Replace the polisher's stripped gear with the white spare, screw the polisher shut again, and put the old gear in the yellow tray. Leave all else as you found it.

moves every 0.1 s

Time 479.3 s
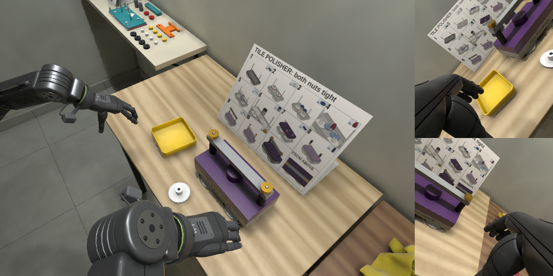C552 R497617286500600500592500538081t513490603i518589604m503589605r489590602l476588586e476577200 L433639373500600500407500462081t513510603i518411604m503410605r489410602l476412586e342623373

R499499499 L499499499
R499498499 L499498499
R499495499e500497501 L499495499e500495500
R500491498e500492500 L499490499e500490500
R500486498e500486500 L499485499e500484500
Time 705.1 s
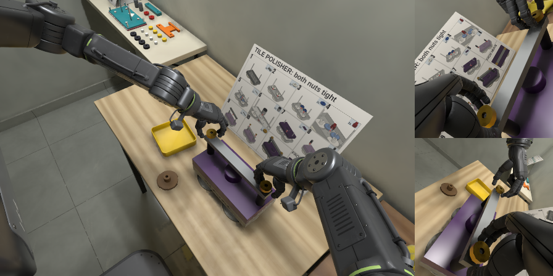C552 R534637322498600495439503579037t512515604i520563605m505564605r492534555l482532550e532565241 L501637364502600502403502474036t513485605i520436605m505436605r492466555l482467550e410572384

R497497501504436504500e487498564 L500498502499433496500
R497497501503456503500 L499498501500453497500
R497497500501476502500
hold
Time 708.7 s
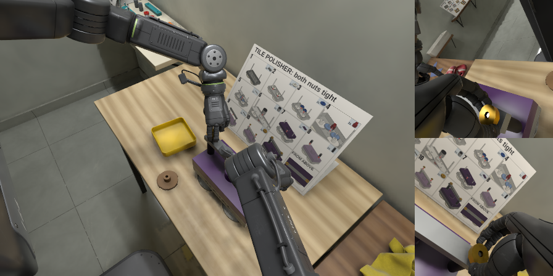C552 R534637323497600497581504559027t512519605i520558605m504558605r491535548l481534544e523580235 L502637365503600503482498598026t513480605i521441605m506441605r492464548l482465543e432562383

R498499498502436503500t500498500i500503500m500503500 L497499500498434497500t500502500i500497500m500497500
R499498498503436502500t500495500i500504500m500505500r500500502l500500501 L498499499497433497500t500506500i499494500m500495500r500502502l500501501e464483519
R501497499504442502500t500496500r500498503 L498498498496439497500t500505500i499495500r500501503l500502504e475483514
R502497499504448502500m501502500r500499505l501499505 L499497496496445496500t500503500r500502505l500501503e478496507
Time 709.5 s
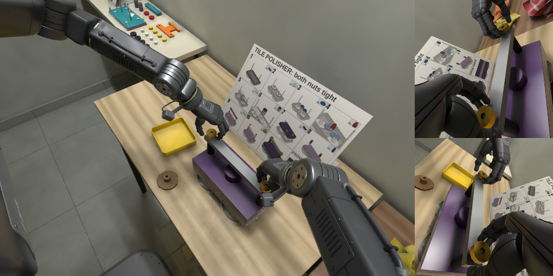C552 R534637322498600495470505595036t512515605i520563605m505564605r492534554l482533549e533564235 L501638363501600502401501511036t513485605i520436605m505436605r492466554l482468549e411566388

R498497502505432504500r500500501 L501497503500428495500e497549468
R497497502504430504500 L501497503499425495500e513543467
R497497502504437504500e487498564 L500498503499433496500
R498497501502457503500 L499498501500453497500
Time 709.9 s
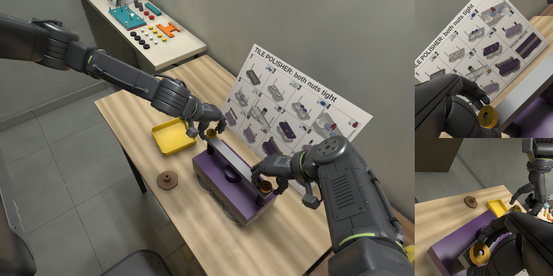C552 R534637322498600497414500551036t512515605i520563605m505564605r492534555l482533550e531566251 L502637364503600501420503440036t513485605i520437605m505436605r492466555l482468550e412579379

R498497500501477502500
hold
hold
hold
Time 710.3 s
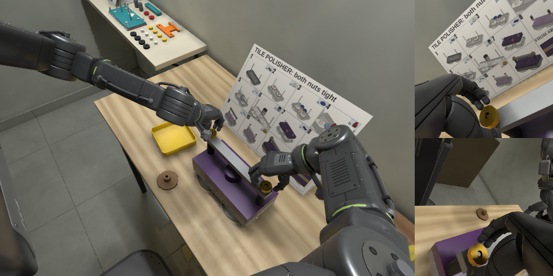C552 R534637323496600498406497533036t512515605i520563605m505564605r492534555l482533550e529565257 L501637364504600502436505424036t513485605i520437605m505436605r492466555l482468550e414582375

hold
R499501499501500498500t500505500i500496500m500495500 L500501500499500503500t500495500i500504500m500505500
R499501499503500496500 L501501500497501504500
Rt500505500i500496500m500495500 Lt500495500i500504500m500505500
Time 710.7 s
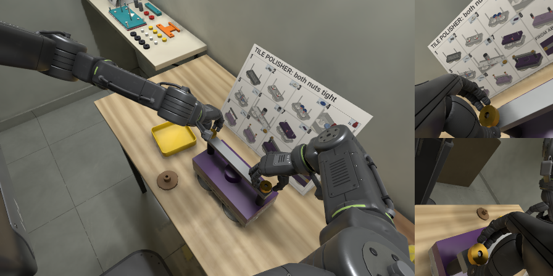C552 R534637323498600498406499533030t512518605i520561605m505560605r492534555l482533550e530565257 L502637365502600502436503424030t513482605i520439605m505440605r492466555l482468550e415582375

R499500498502503497500t500501500i500501500m500499500 L501500499498504502500t500496500i500504500m500504500
R499500498501521499500t501514497i499494499m500493498r500500499l500500499 L500499499500522501500t501487497i500505499m500506498
R499500499500542499500t504533486i498484495m499484493r500500498l500500498 L500500500500543501500t503470488i499513496m500514494r500500498l500499498e485477522
R499499499500559500500t507546472i497475490m499476487 L499499500500560500500t506456475i498521492m499521489l501500498
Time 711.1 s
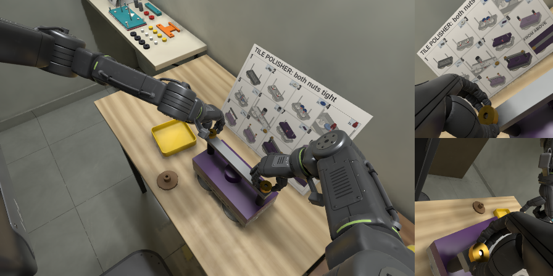C552 R534637323501600499413501549023t512522604i520558605m505558605r492534554l482533549e531565250 L502637364500600500423500437023t513479604i520443605m505444605r492466555l482467549e414580378

R499499499501566500500t507543474i497478491m499478488r500500498l501500498e511492448 L499499499500568500500t505460479i498518493m500518491r500500497l501500498
R499498499502566500500t506540478i498478492m500479491r500500498l501501498 L499499500499568499500t504463481i497518494m502519492l501500498
R499498500502562501500t504534483i500480494m503483494r500500498e507488467 L500498501499565499500t501469486i497515495m505515494r500500498l500500498
R498498500503558501500t501529487i501482495m505488496r500500498l500500498 L500498500499560499500t500476491i497512497m501513496r500500498l500500498
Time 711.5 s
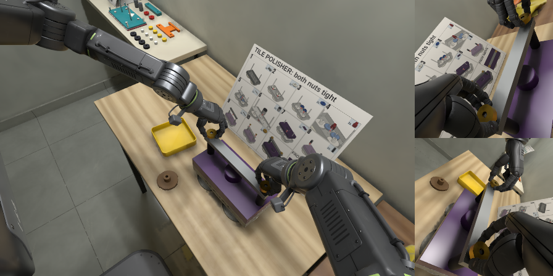C552 R534637322502600497465504594019t515524604i519559605m499553603r492534552l482534546e534562236 L501638364498600500400498505021t513476604i521444604m505442605r492466552l483467547e412567387

R497498500504554502500t498523491i499486497m505493498r500500498l500500498 L501498501500555499500t500483494i497507498m500511496r500500498l500500498
R496499500503552501500t496516495i499491498m503495498r500500498 L501498502500552499500t500489497i498504499m501508498r500500498
R497499500503555500500t497511497i498494499m502496499r500500498l500500498 L501498501499556499500t500492498i498503499m501505498r500500498l500499498
R498499501502562499500t501506499i499496499m501496499r500501498 L501498501499563499500t498494499i499502500m501504499
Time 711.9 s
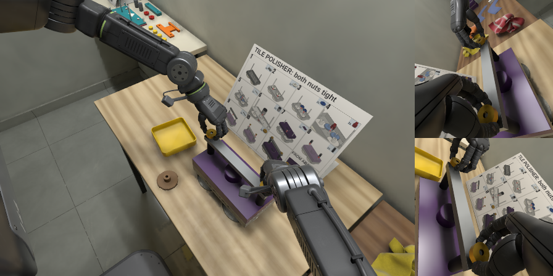C552 R534637322499600499521502598022t508524604i521558605m505558605r492534550l482534544e531567230 L501638365498600502420497560023t515478604i520443605m505443605r492466549l482467544e419560389

R500499501501567499500t504503499i498497499m501496499l500501499 L500498499498570499500t497495499i499502500m500503499r499499499e546512479
R501499500501570498500t506502500m500497499 L500498498497573499500t497492498i499505499m500505499l500499500
R501498499501557498500i499498500r500501500l500500501 L499498498497559499500t498486496i498509498m500508498
R500498499501537498500t504507499i499497500m500496499r500501501 L499497498498537500500t499482495i498511497m500510497r500499499l500499500
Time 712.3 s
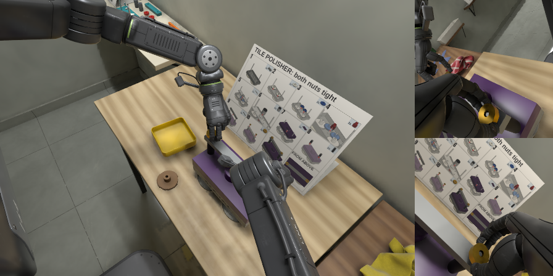C552 R534637323499600500579501561025t511520604i520558605m505558605r492535548l482535544e523580233 L502638365501600501480499598023t514478604i520442605m505443605r491465548l482466544e433563382

Rt503515497i499494499m500493498 Lt499481494i498511497m500510496
Rt504521493i499491497m500491496 L499498498t498482494m500509496r500499499l500499499
Rt504518494m500493497r500500499l500501499 Lt498485496i499509498m500508497r500499499
Rt504514496i499494498m500494498r500501498 Lt498487496i499508498m501507497
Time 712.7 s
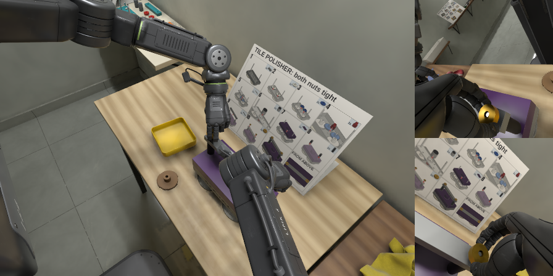C552 R534637323500600500587500548023t511522604i520557605m505557605r492535549l482534544e521583235 L502637365501600500495500600022t514478604i520442605m505444605r491464547l482465543e436563380

Rt503511498i499495499m500495499 Lt498488497i499507498m501506498
R499498499499500501500t501505499i499498499m500498499r499500500 L498498499501500499500t499494499i499503499m500503499
R499498500497499503500t499500500i500499500m500500499r500500501l500499501 L497498499502499497500t500499500i500499500m499500500
R499498500497484504500t500499500i500501500m500501500e511488497 L497498499502484496500t500501500m499499500
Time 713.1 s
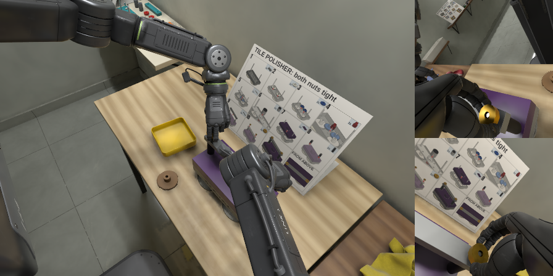C552 R534637323499600499587501549025t511520604i520558605m505557605r491536548l481535544e521582236 L502637365501600501495499600024t513479605i520442605m505443605r492464547l482465543e436563380

R499499500498464504500t500499500i500501500m500502500r500500501 L497498499501462496500i500498500m500498500e464496519
R499499499500445503500t500499500i500502500m500502500 L498498499500443497500t500502500i500498500m500498500
R498499498502435503500t500497500i500504500m500504500 L498499500498433498500t500503500i500496500m500496500
R499498498503436503500t501496500i500504500m500504500r500498502l500500501 L498499499497433497500t500504500i500496500m500495500r500500503l500500502
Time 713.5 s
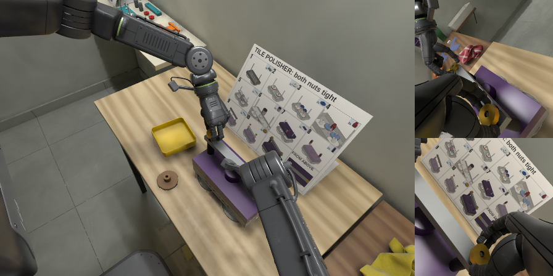C552 R533637323497600495555506583030t511518604i520560605m505560605r491536549l481534544e527575231 L502637365503600505449497586029t513481605i520439605m504440606r492464547l482465543e424561387

R501498498504442502500i500503500r500499504 L498499498496439497500r500501504l500502504
R502497499504447502500r500500503l501498503 L499498496496445496500m501498500r500502506l501502505e476498506
R503498499503448502500t501499500i500501500r500500503 L499498495496446496500l500501503
R503498499503445502500l501499503 L499498495497443496500i500501500r500500503
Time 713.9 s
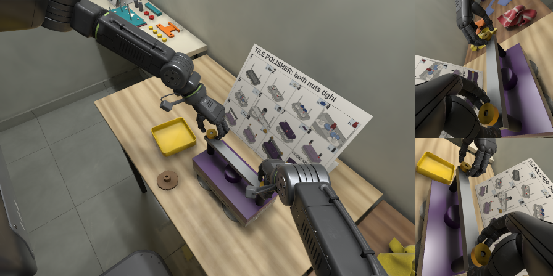C552 R533637322497600495496505600036t512515604i520563605m505563605r492535553l482532547e533565232 L501638365501600503408500538035t513484605i520436605m505436606r492466553l482466547e415560390

R502497500504441502500r500500502 L500497498498437495500r500500502l500500501
R499496501504435503500 L501497501499431495500
R498497502504432504500r500500501l500500501 L501497503499427495500l500500501e500549467
R497498501504430504500l500500501 L501497503499425496500r500500501l500500501
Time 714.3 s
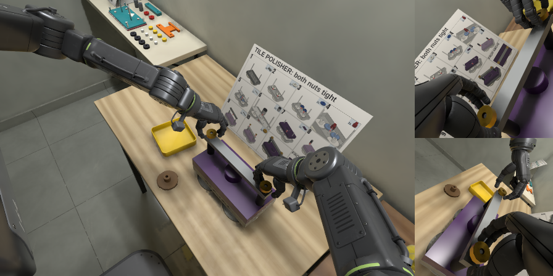C552 R534637322498600495435502576036t512515604i520563605m505563605r492535555l482533549e532566242 L501637364502600502404502471035t513484605i520437605m505436606r492466555l482466548e409575382

R497498501503441504500r500499501l500500501e488497562 L500498502500436496500
R497497501502461503500 L499498501500457497500
R498497500501480502500 L497499499501478499500
hold
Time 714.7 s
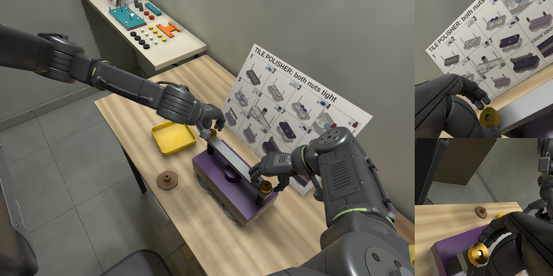C552 R534637323496600498406497535036t512515604i520563605m505563605r492534555l482533550e529565257 L502637365505600502434504425035t513484605i520437605m505436606r492466555l482466549e413584374

hold
L499500499
hold
R499500499500500498500t500505500i500496500m500495500 L500500500499500501500t499495500i500505500m500506500l501501501
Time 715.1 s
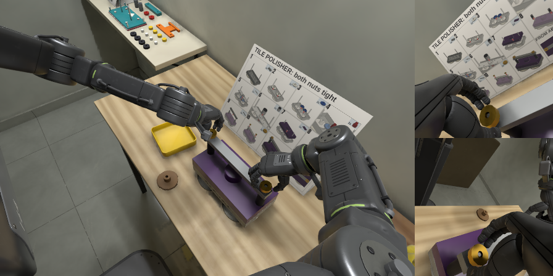C552 R534637323496600498406497533036t512515604i520563605m505563605r492534556l482533550e529565258 L501637364504600503436505423035t513484605i520437605m505436606r492466555l482466549e414584373

R499501499502500496500 L501500500498501503500
R499501498503500496500t500505500i500496500m500495500 L501500500497501504500t500495500i500505500m500506500
R499500498t500502500m500499500 L500500499498500503500t501494499m500502499
R499500498501511498500t501515497i499493499m500493498r500500499 L500500499499511502500t502480494i499508498m499508497r500500498l500500498
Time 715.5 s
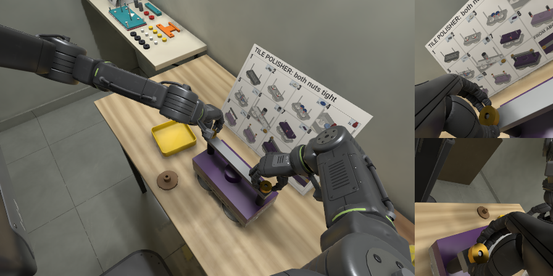C552 R534637323500600500406500533027t513519605i520559605m505559605r492534556l482533550e530565255 L502637364501600500435501424026t512481605i520442605m505442606r492466556l482467550e415584374

R499500499500532499500t504533486i498484495m499484493r500500497l500500498 L500500500500532501500t503472490i498512496m499512495e488482519
R499500499500551500500t504536483i498483494m499482492l501500498 L500500500500553500500t503475491r500500497
R499499499501563500500i498482494m499482492e511495446 L499499500500566500500t503474490i499512496m500511495l501500498
R499499499501566500500r500500498l501501498 L499499499499569500500t502472489r500500498
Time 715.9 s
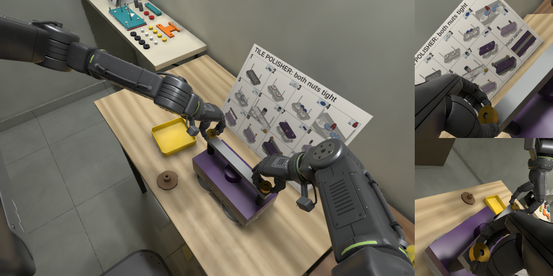C552 R534637322502600498428502569021t512523604i520557605m504557604r492534553l482533548e532565244 L502637364499600501409499459022t513478604i520444605m504444604r492466553l482467548e411577380

R499499499502564500500t505531486i498484495m500484494r500500498 L499499499499567499500t501473489r500500498l501500498
R498499499503560501500t504526489i498487496m501486495r500500498l500500498e504493470 L499499500498563499500t501478492i498510497m501509496r500500498l500500498
R498498499503557501500t502518494i498491498m501491497r500500498l500500498 L500499502499558498500t502483494i498508498m501508497r500500498
R497499500503555501500t501513496i498493498m501493498r500500498 L501498502500556498500t503485496i498507499m501508498r500500498l500500498
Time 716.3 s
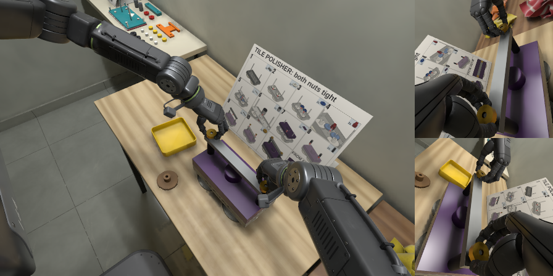C552 R534637322501600497486503599022t512523604i521557605m505557605r492534551l482533546e534562233 L501638364498600500404498529022t511477604i520443605m505442604r492466551l482467545e414564388

R498499500503557500500t501507498i498496499m500495499r500500498l500500498 L501498502500558498500t503486496m500509498r500500498l500499498
R499499500503562499500t502505499i498497499m500496499r500501498l500501498 L501498500499563499500t501486496i499507498m500508498r500499498
R500498500502568499500t504505499l500501499 L501498499498569499500t498488496m500507498
R501498500502571498500t504508499i499494499m500493498 L500499498497573499500m501506498l500499499e556507475
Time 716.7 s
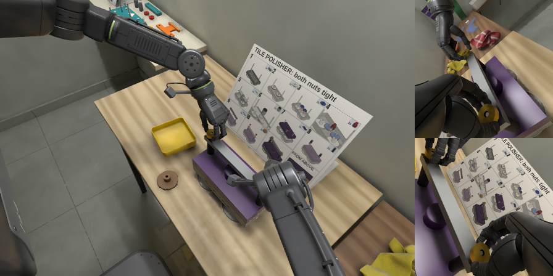C552 R534637322499600498548502588024t511522604i520558605m505559605r492534548l482534543e528573229 L502638365499600502441498581022t515477604i520442605m505443604r492465548l482466544e423563386

R501498500502563498500t504515496i499491498m500489496r500501500 L500498498497564499500t497482494i498511497m500509497r499499499
R500498500501543498500t504524491i498486496m500486494 L500498498498543500500t499474490i498515496m500513495
Rt504525491m500487495r500501499l500501500 L500498498499523500500t501468485i497517494m500516493l500499500
Rt503523492i498489497m500489496 L499498498t500468486r500499499
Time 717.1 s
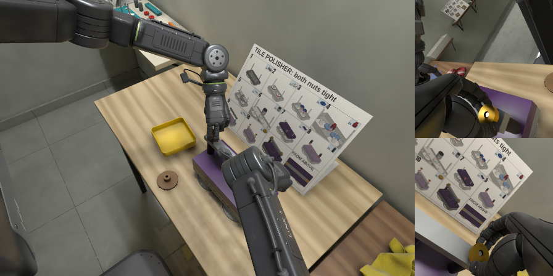C552 R534637323500600500586500551022t512522604i520557605m505557605r492535548l482534544e521582235 L502637365501600500492501600021t514477604i521443605m505444604r491465547l482465543e435564380

Rt503520494i498491498m500490497l500501499 Lt500471488i497515495m500513495
R500499499t503516495i499492498m500492497 Lt498476490i498512496m499510496
Rt503512497i499494499m500494498r499501499 Lt498481493i499509497m499507497
R500499499t501507498i499497499m500496499 L499498498501500500500t498489497i499505499m500504499
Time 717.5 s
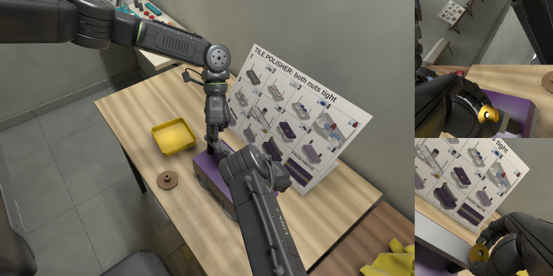C552 R534637323500600500587500549023t512522604i520557605m505557605r492536547l482535543e520583235 L502637365501600500495500600022t514477604i520443605m505443605r491464547l482465543e436564380

R500498500498500503500t500501500i499500500m500499500r500500501 L498498498503500498500t500499500i500501500m501501500
R499498500497490504500t500499500i500501500m500501500r501499501l500500501e508491500 L498498498503489497500t501501500i500499500m501500500
R499498499498470504500i500502500m500502500 L498498499502469497500t500501500i500499500m501499500
R499499499500451503500t500499500i500502500m500502500 L498499499500448497500t500501500i499498500m500498500
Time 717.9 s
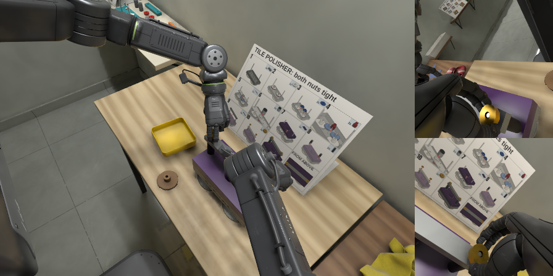C552 R534637323497600497582504557027t512519605i520559605m505559606r492535548l481535543e522581235 L502637365503600503485498599026t514480604i521441605m506442605r491464547l482465543e432564382

R498499499502438502500t500498500i500503500m500503500e525465480 L497499499499435498500t500502500i499498500m500497500e451494520
R498499498503434502500t500494500i500504500m500505500r500500501l500500501 L497499499498431497500t500506500i500495500m500494500r500500501l500500501
R500498498503437502500t500495500r500498503l501498504 L497498498496435497500t499505500i500495500m500495500r500502505l500502504
R502498498503442503500t500497500r499499505l500499503 L498498496495439496500t499503500i500495500m500498500r500501504l500501503e469504505
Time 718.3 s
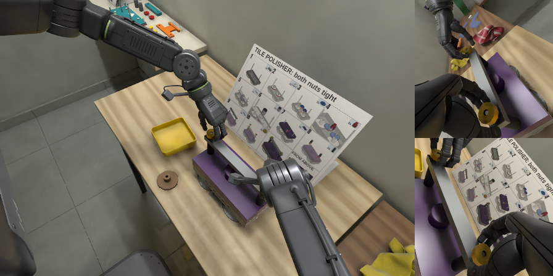C552 R533638322497600495528506596035t512515605i520563605m505563606r492535549l482535545e530570230 L501638365502600506425497566036t514484604i520436605m506436605r492465548l482465544e418561388

R504497499503444502500l500499502 L499497495495441496500i500499500r500503504l501502504e468524494
R504497500504443502500r500500502l500499502 L500498496497440495500i500502500r500502503l500500503e470540484
R502497501504439502500m500499500r500500502l501499503 L501497499498435495500
R499497502504435503500 L501497502499430495500r500500502l500500501
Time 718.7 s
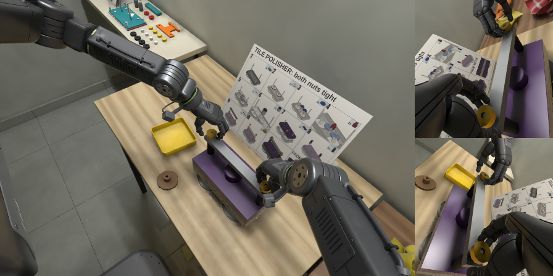C552 R534638322498600495467505594037t512514605i520563605m505564606r492534553l482533548e533564235 L501638364501600502400501508036t513485604i520436605m506436605r492467553l482466548e409570386

R498497502504431504500r500500502 L501497503499427495500l500500501
R497497501504430505500l500500501 L501497503499425496500e514546458
R497497501504440505500r500500501 L500498502500436496500r500499501
R497497500502461503500 L499498501501457498500l501500501
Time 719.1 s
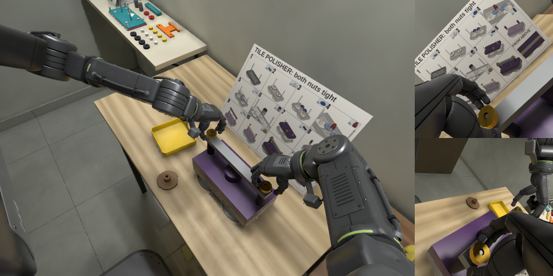C552 R534637322498600497413499549036t512514605i520563605m505563606r492534555l482533550e530566252 L502637364503600501422503438036t513485604i520437605m506436605r492467554l481466549e410584374

R497497500501480502500e495496525 Ll501501501
hold
hold
hold
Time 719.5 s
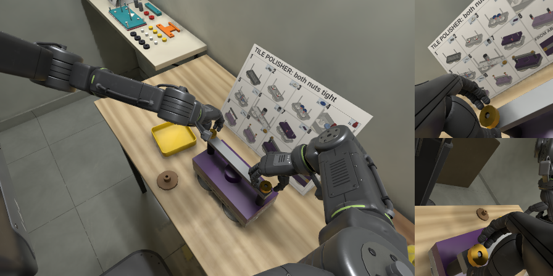C552 R534637323496600498406497533036t512514605i520563605m505563606r492534555l482533550e529565257 L501637364504600503435504424036t513485604i520437605m506436605r492466555l482467550e412587371

hold
R499500499
R499500499501500499500t500506500i500495500m500494500 L499500500499500501500t500495500i500505500m500505500
R499501498502500497500 L500500500498500502500
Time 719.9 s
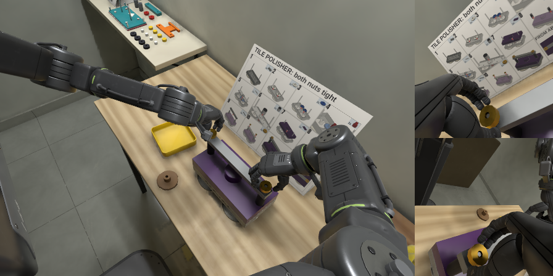C552 R534637323497600498406498533031t512517605i520561605m505560606r492534555l482533550e529565257 L501637365503600502435504424032t513483604i520439605m506439605r492466555l482467550e413587371

R499501498503500496500i500495500m500494500 L501500500497500503500i500505500m500505500
Rt501505499m500497499 Lt500496500i500503500m500503500
R499500499501511498500t503524492i499489497m500489495r500500499l500500499 L501500499499512502500t500496499m499502499
R500500499500532499500t505539481i498481493m499480490r500500497l500500498 L500500499500533501500t502478493i499510497m499510496r500500499l500500498e488482520
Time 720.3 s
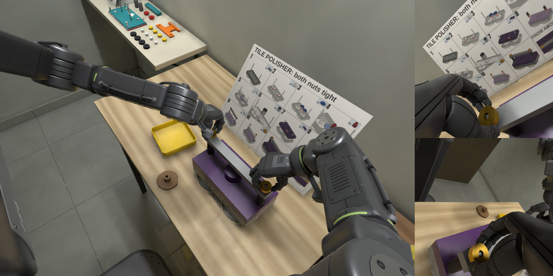C552 R534637323500600500407500538023t513522604i520557605m505557605r492534555l482533550e530565255 L502637364500600500431500428026t513481604i520443605m505443605r492466555l482467550e413587371

R500500499500551499500t505540479i498480492m499479489l501500498 L499500500500553501500t505461481i497519493m499518491r500500497
R499499499501563500500t505537482i497481493m500480491l501500498 L499499500500566500500t506455473i497523490m499521489l501500498
R499499499501566500500t504532486i497483495m503484494r500500498l501501498e510490451 L498499500499569500500t504458476i497520491m499520490l501500498
R499499499502564500500t503525491i497487496m503488496r500500498 L499499501499566499500t503460479i497520492r500500498
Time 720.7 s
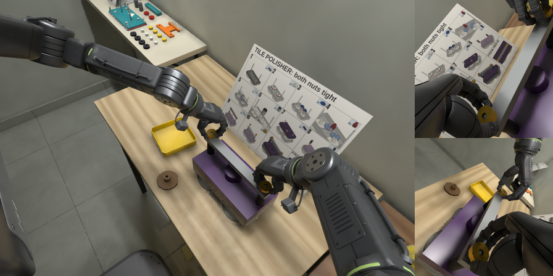C552 R534637323502600498449503586021t512523604i521557605m505556605r492534552l483534547e533564240 L502638363498600500401498487019t515476603i519445604m501444604r492466552l483467547e409577381

R498499498502561501500t502518494i498491497m501491497r500500498l500500498e504492470 L499498502499562499500t502466484i497516494m499518493r500500498l500500498
R497499498503558501500t502512497i497493498m500493498r500500498l500500498 L500498505499560498500t499476490i500513496m506513495r500500498l500500498
R497499500503558501500t502508498i497494499m501495498r500500498 L500498505499559499500t493483494i501510498m506510497r500500498
R497499500503561500500t502505499i498495499m501495499r500500498l500500498 L501498504499562498500t491489497i501506499m503507498r500500498l500499498
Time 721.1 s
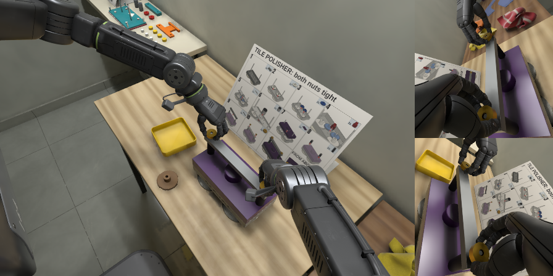C552 R534637322500600498510502600023t511523604i520558605m505558605r492534549l482534545e533564231 L501638364498600501414498551020t518476604i520444605m504444604r492467550l482467545e414566387

R499499500503566499500t503504499i499497499m501496499r500501499l500501499 L501498502499566498500t490492498i500504499m502505499r500499498
R500499501502569498500t503503500 L501498501498571498500t491495498i499503499m502504499l500499498
R501499501502572498500t503507499i498493499m500491498e471541520 L501498501498573499500t494496499i499501500m501503500e561501477
R501499501502559498500t503514496i498490498m500489496r499501500 L502498500497560499500t496498499i499500500m501503500r500499500l500499500
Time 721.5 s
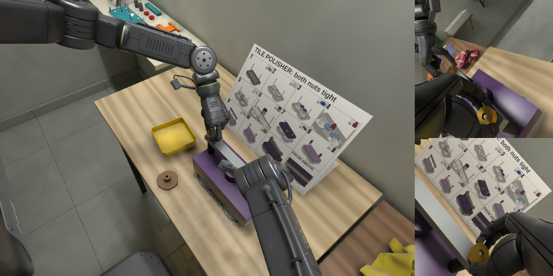C552 R533637322499600499573501568023t512521604i520557605m505557606r492535549l482535544e525578231 L501638365500600501471499596023t513479604i520444605m505442605r492466548l482466543e427567383

R501499500501539498500t504522493i498488497m499487495r499501499 L502497499498539500500t497492498i499503499m500506498
Rt504520494i498491497m500490496l500500499 L501498499t498485496i499507498m500509497
R500498499500508499500t504517495i499494498m500493497r500501499 L500498498500508500500t500480494i499510497m499511496r499499499
Rt503514497i499496499m500495499 Lt501476492i498511497m499511496l500500499
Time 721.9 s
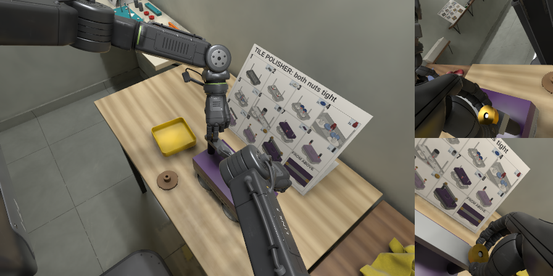C552 R534637323500600500587500549023t512521604i520556605m505556605r491536548l482535543e521582235 L502638365500600500495500600022t512479604i521444605m505444605r492465548l482465544e436566379

Rt502511497i499497499m500496498 Li498511497
Rt502509498m500497499 Lt500479493
R500499499499500501500t501504499i500498499m500498499 L500498499501500499500t500490498i499505499m500505499
R499498499498499503500t500501500i501500500m500499500 L499497499502499497500t500501500i501500500m501500500l500500501e497495505
R499498499497486504500t500499500i500501500m500501500 L499498499502486497500t500501500i500499500m500499500
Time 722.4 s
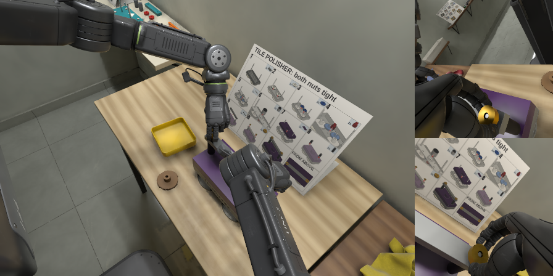C552 R534637323499600499587501548025t512519604i520557605m505556606r491536547l482535543e521582236 L502637365501600501495499600024t513480604i521444605m505443605r491464548l482465543e435566379

R498499499498466503500t500499500i500502500m500502500 L499498500501465497500t500501500i500498500m500498500
R498499499500447503500t500498500i500502500m500502500 L498499500500445498500t500502500i499498500m500498500
R498499499502436502500t500497500i500503500m500503500 L498499500499434498500t500503500i500497500m500497500e450496520
R498498498503433502500t500496500i500505500m500506499r500500501l500499502 L497499500498431498500t500504500i500495500m500495500r500500502l501501502
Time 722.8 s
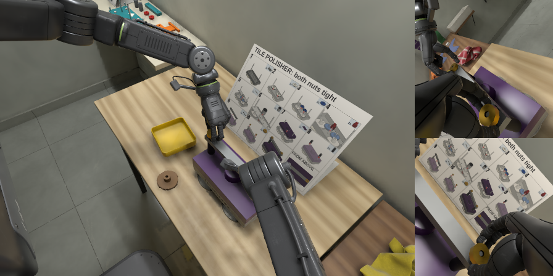C552 R533638322496600496557506582030t512517605i520560605m505560606r491536547l482535543e526576231 L502638365502600504451497587029t512482604i521440605m505440605r491464548l481465544e424565385

R500498498504436502500m500506499r500497503l500499504 L498498498497433497500i499495500r500500503e463494512
R502498499504439502500r500499503 L498498496496437496500r500501503l501502503e464513501
R504497500504441502500m500501500r500499505 L500498495496438495500i499500500r501502504l501502503e466530489
R504497500504441502500m500499500r500500504l500500501 L500497497497437495500i500501500
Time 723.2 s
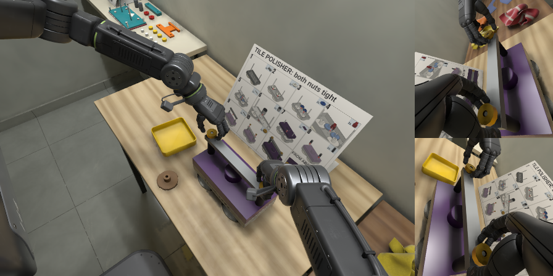C552 R533638322497600495492505600037t512515605i520564605m505565605r492535551l482534547e533565232 L501638365500600503406499535036t512485604i520435605m505436605r491466551l482467547e412567387

R502496501504438503500r500499504l500500501 L501497499498433495500r500501503
R499497501504433504500r500500502l500500501 L501497501499429496500l500500501
R498497502504430504500r500500502l501500501 L501497502500427496500r500500502e507545462
R497497501504431504500t500501500r500500501l501500501 L500498502500428496500
